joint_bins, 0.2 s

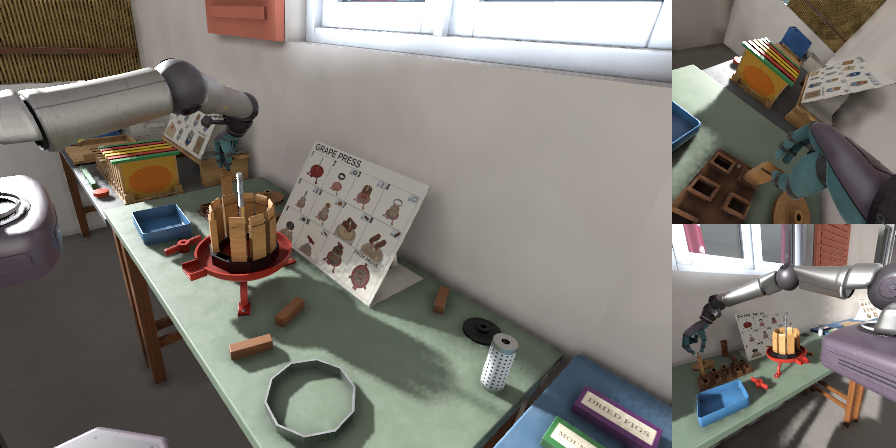R joints -10 82 54 41 -20 52 -65, 624 419 151, 0 4 -100, -4 100 4, 17, tips 15 31 125, 24 63 126, 7 62 125, -10 40 66, -22 39 59. Torso joints 741. Base. Camera 160 -728 569, 56 69 -46, 79 -61 5

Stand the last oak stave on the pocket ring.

126 131 126 126 128 127 129 28 128 133 128 128 124 128 128 124 128 128 128 128 128 128 128 128 128 128 128
